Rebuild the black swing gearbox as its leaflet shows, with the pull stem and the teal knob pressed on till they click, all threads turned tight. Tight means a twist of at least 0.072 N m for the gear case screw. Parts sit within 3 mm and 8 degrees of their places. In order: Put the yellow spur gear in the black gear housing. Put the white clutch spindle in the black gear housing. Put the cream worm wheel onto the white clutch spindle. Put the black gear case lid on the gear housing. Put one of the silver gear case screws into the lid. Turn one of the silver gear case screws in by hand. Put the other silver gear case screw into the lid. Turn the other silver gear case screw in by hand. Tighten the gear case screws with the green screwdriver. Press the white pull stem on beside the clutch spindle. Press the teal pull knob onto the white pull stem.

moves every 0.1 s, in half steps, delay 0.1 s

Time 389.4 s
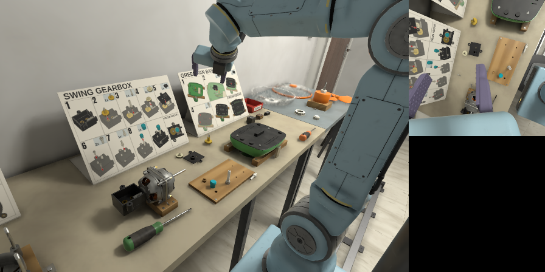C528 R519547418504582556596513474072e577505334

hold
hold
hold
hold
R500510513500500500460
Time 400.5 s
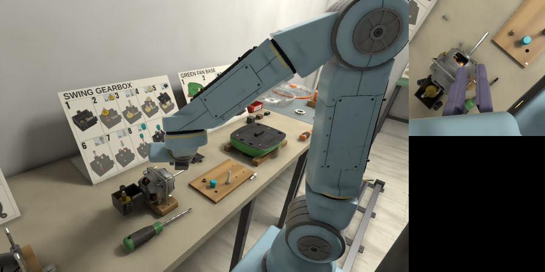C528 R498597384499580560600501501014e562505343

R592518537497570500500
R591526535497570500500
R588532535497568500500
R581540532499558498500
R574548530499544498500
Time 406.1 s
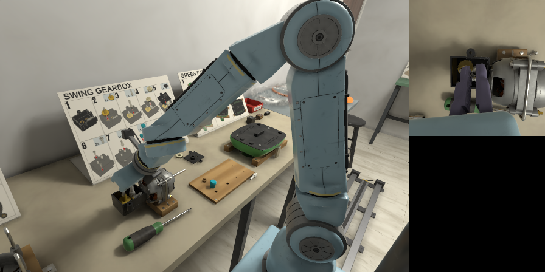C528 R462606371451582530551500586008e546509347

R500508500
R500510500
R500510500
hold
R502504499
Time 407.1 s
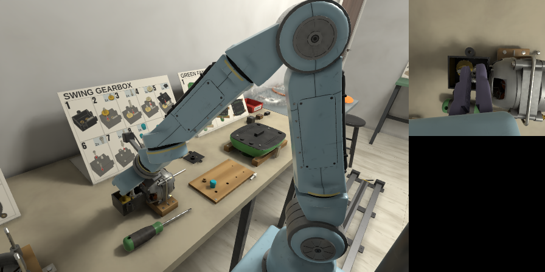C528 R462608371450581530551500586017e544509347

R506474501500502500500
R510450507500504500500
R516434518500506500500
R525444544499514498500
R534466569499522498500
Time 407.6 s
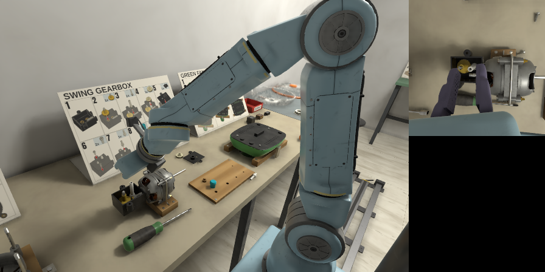C528 R466595376453582533557500582025e555507346

R539492586499528498500
R542508591499534498500
R539524590498536497500
R539530586498534497500
R537534584499534498500
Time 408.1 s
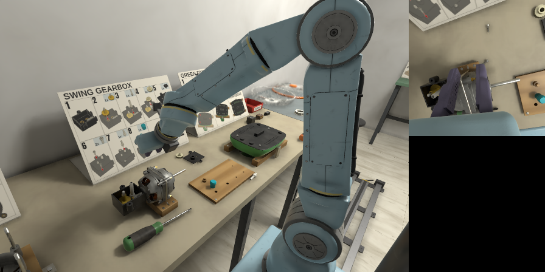C528 R476597398465583542577500564025e555507350

R536536583499534498500
R535540581499534498500
R536544583499534498500
R534546579497534500500
R533548578497532500500
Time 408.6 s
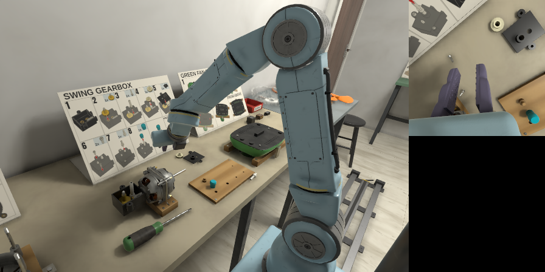C528 R486610424483585550595500532025e543512362

R529548573499526498500
R526546565499518498500
R517538550500510500500
R509528533
R502514513
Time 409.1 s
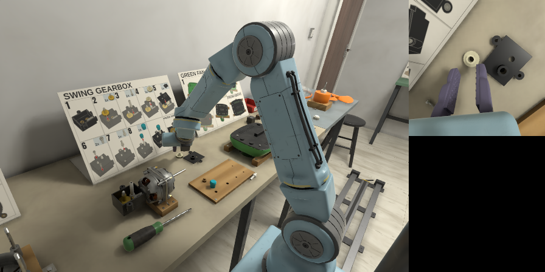C528 R492621439491586551598500517025e534518371

R501504504500500500500
hold
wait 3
R500502500
R497506502
R495508504
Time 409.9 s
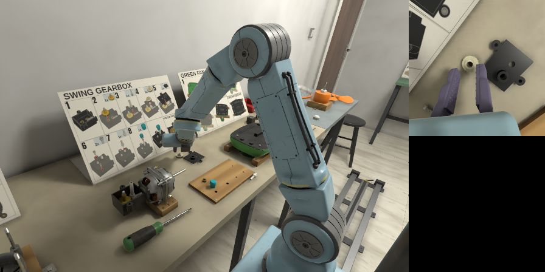C528 R492622440491586551599500517025e532519373

R495510504
R496510505
R496510505
R499508506
R499508506
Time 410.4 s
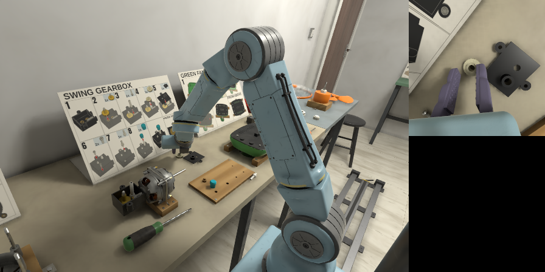C528 R491625441491586551599500517025e530521374

R499510506
R498510504
R498508504
hold
R500500500
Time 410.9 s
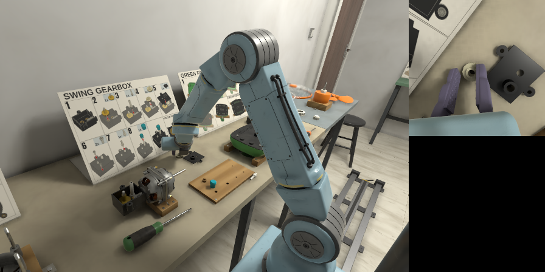C528 R490627443491586551599500517025e528522375

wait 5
R500500500500500500475
hold
hold
hold
hold
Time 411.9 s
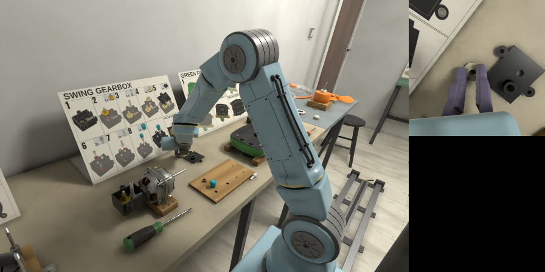C528 R490627443491586551599500517014e528522375

hold
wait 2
R500498500
R499486498
R497472492500498500500
R489456471500490500500
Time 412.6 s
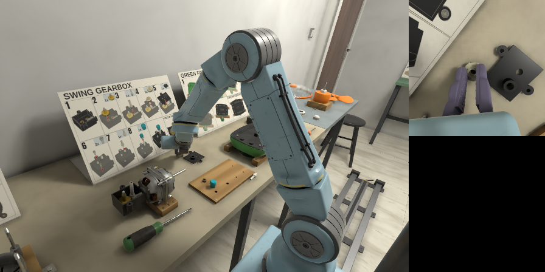C528 R490624442491586551598500518014e531521374

R475442446500480500500
R466436428500462500500
R462438419500446500500
R461442417498440501500
R461448417498440501500
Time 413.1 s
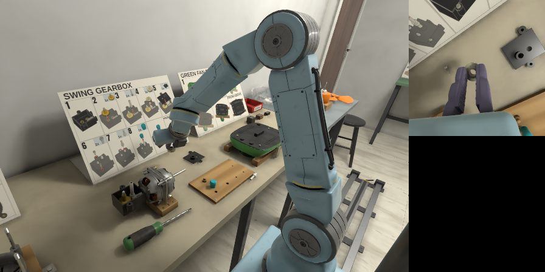C528 R481607422472585544584500554014e547511365

R462452419500442500500
R464456417500444500500
R468466429498450501500
R478478449498464501500
R484488465497476500500
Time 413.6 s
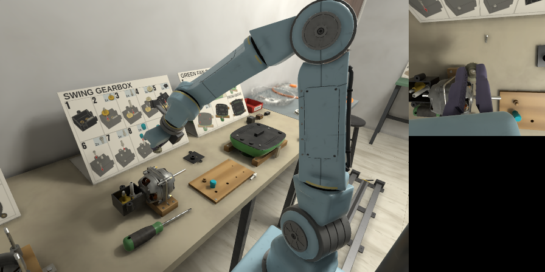C528 R474597403456585528552499585014e557508361

R485490469499480498500
R486490471500480500500e521504529
R489488471498482501500e525506537
R489488471498482501500e521506535
R481488457500472500500e520512547
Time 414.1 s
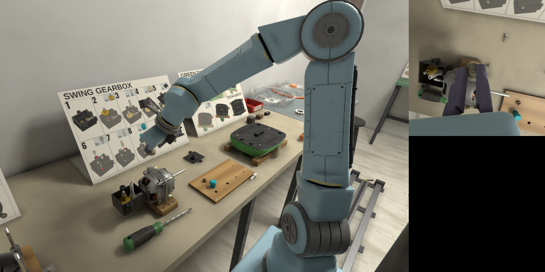C528 R470594395452586518535500594014e562509366

R472488436500460500500e520522570
R470488425500456500500e513532588
R469508421500458500500e491540589
R470532425498464501500e467542577
R479542448498476501500e463534555
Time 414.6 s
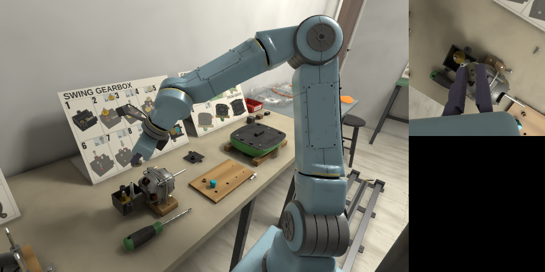C528 R463594376449586500499499600014e564516385

R491540474e473524537
R500524493500498500500
hold
hold
hold
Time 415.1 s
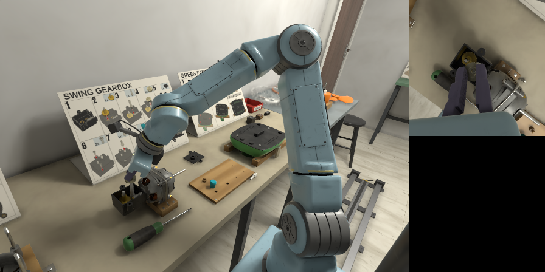C528 R461600371448586496492499600014e558521393

hold
R500504500500500497500
R500510500
R501512502500500497500
R501510502
R500510500
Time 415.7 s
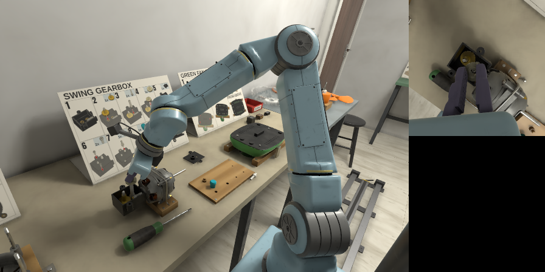C528 R461603371450587497492499600014e557521393

R500510500
R500510500
R500510500
R500510500
R500510500
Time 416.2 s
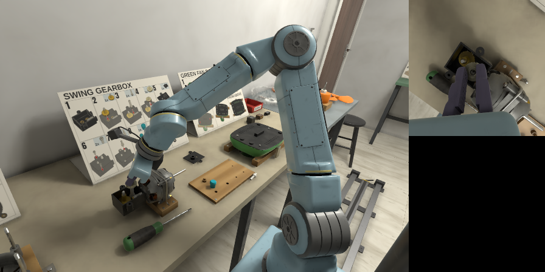C528 R461605371450587497492499600014e555521393

R500510500
R500510500
R500512500
R500512500
R500510500
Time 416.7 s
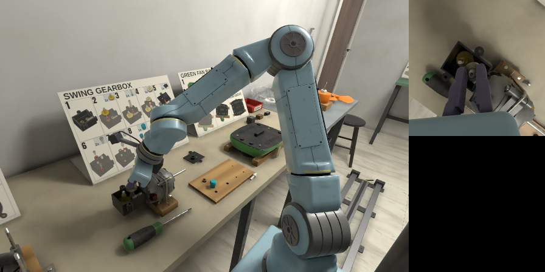C528 R461608371450587497492499600014e554521393

R502510499
R502510499
R500510500
R500510500
R500510500
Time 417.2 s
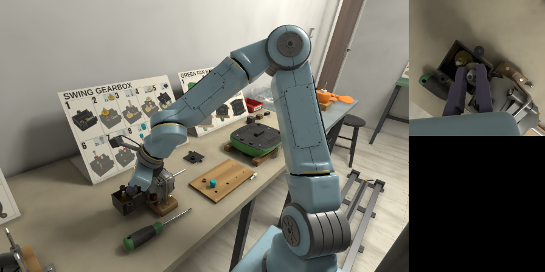C528 R461611371450587497492499600014e552521392

R500510500
R500510500
R500506500
hold
hold
R500502500500500500510
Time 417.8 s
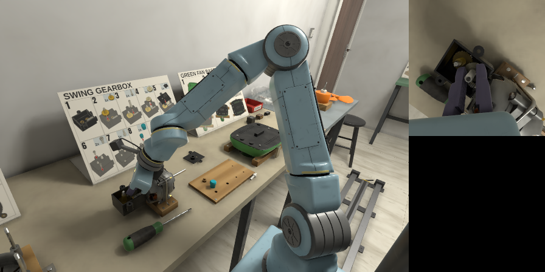C528 R461613371450586497492499600014e551521391

R500498500500500500505
R501488502
R502472503
R505444506500502500500
R511420512500506500500
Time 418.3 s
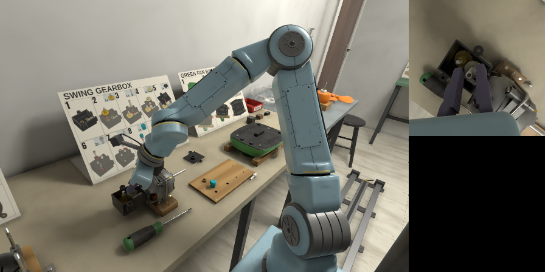C528 R462606372450586497492499600019e556521392

R529420536498524501500
R544436562500542503500
R553464578501558504500
R557494584501566504500
R557514584502568503500
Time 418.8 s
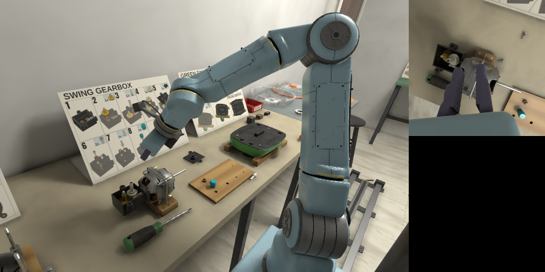C528 R473593389450585518533500594019e571512377

R560524585504570502500
R557528577505568504500e470482435
R552530571505562504500e473496473
R550534570504560502500e474504505
R550540568504562502500e474510532
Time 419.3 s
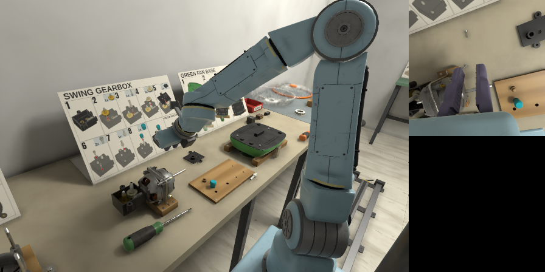C528 R487599408466583545579499562019e567508364

R550544568506564501500
R551550569506568501500
R550560568506566501500
R545568564507554500500
R534566552504538499500
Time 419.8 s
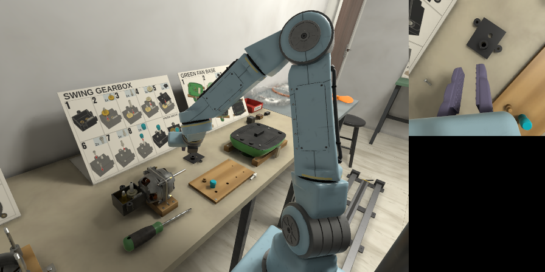C528 R501613427497580560600500505019e558513378

R521554535502520499500
R509534516502506499500
hold
hold
hold
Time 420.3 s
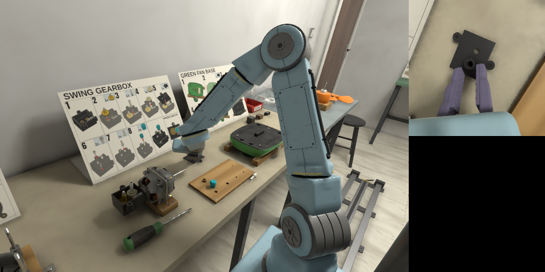C528 R505623434506579561600500491019e553520390

R500502500
R500502500500500500508
R499506506
R498512511
R500516513
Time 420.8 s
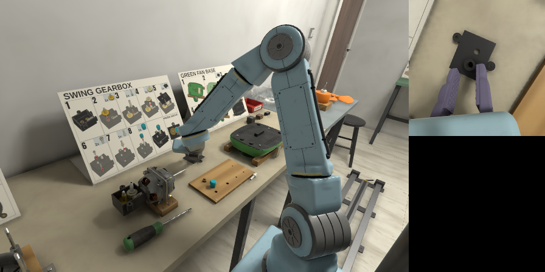C528 R504624435506579561600499491027e552521392

R498514511
R499512508
R500510507
R501504504
R500502503
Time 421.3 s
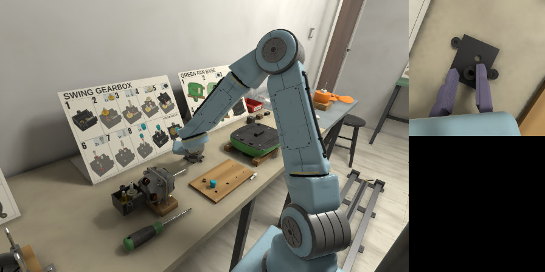C528 R504627437506579561600500491027e551523395

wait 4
R499500498
hold
R499500498
hold
hold
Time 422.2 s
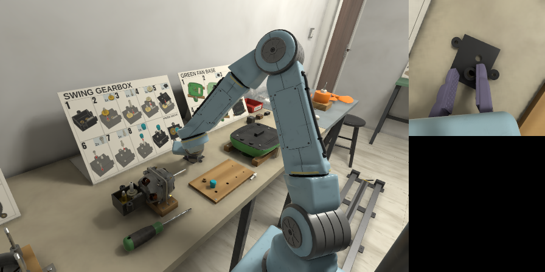C528 R504627437506579561600500491027e551524395

R500500500500500500473
hold
hold
R500498500
R500486500
R498470497500504500500
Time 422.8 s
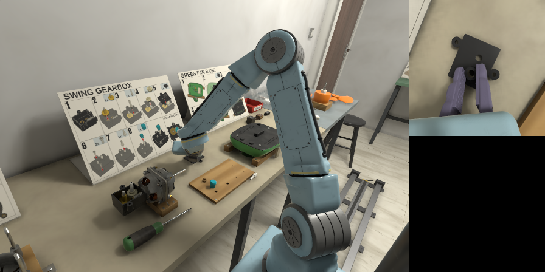C528 R504627437506579561600500491016e551523395

R489450481500522500500
R479436465502540499500
R476442458502556499500
R478454457500568500500e460506490
R477464455500572500500e454516502
